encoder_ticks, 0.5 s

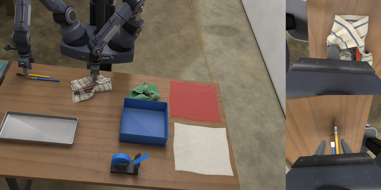R joints 25 22 9 109 -31 48 -86, 409 -340 52, 1 0 -100, -100 -1 -1, 51. L joints -26 42 6 114 -34 40 -24, 367 19 15, 0 1 -100, 99 11 0, 0. Torso joints 415. Base. Camera 1624 181 1248, -68 7 -73, -3 99 12
2328,2295,2153,3286,1695,2592,1070,51,1750,2527,2115,3339,1659,2509,1778,0,415,0,0,2048

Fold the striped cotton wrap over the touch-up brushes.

2230,2317,2189,3283,1674,2632,1123,51,1751,2529,2115,3340,1660,2507,1777,2,415,0,0,2048
